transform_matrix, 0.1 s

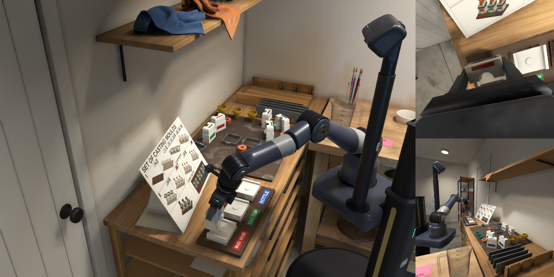R 157 685 125, 33 13 -93, 50 -86 6, 74. Base. Camera -743 1324 1050, 72 -49 -50, -57 -82 -1
matrix: 0.800 0.500 0.332 0.157 0.487 -0.864 0.128 0.685 0.351 0.059 -0.935 0.125; gripper: 0.074
base: 0.000 0.000 0.000

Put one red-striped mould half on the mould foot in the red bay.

matrix: 0.800 0.500 0.333 0.160 0.487 -0.864 0.127 0.686 0.351 0.061 -0.934 0.115; gripper: 0.064
